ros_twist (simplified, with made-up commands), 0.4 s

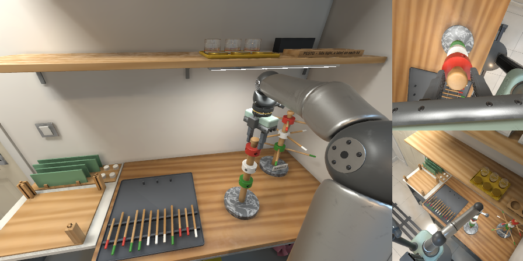R 489 -163 374, 0 1 -100, -94 -35 0, 44. Base. Head -9 30. Camera 22 136 725, 85 -13 -51, -15 -99 0

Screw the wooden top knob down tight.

twist: {linear: {x: 0.000, y: -0.001, z: 0.000}, angular: {x: -0.01, y: -0.02, z: 1.05}}
gripper: {position: 0.044}
cmd_vel: {linear: {x: 0.000, y: 0.000}, angular: {z: 0.000}}
head: {pan: 0.00, tilt: 0.00}
